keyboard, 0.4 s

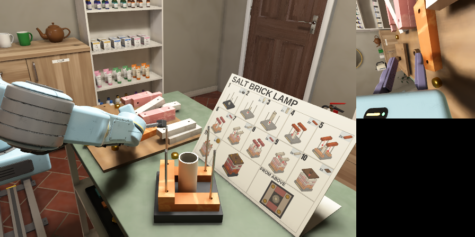R -136 464 822, -3 47 88, 39 82 -42, 35. Base. Camera 544, 1 46 89, 100 -2 0

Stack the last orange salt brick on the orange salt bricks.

> a1 f2 k5 e1 l6 z16
